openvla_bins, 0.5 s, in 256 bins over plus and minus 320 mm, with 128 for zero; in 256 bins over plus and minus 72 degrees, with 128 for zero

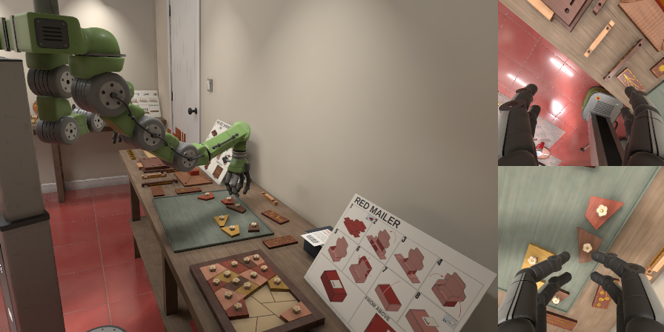R -46 107 1442, -5 96 29, 62 -20 76, 31, tips 19 -23 146, 18 23 146, -18 23 146, -18 -23 146. L -595 -115 1691, -5 95 30, 90 17 -40, 126, tips 18 74 147, 18 -74 147, -18 -74 147, -18 74 147. Base. Camera 640, 4 -95 -30

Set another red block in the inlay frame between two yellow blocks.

128 126 135 128 127 128 63 128 128 128 128 128 128 128 128 128 128 128 128 128 128 128 128 128 128 255 128 128 128 128 128 128 128 128 128 128 128 128 128 128 128
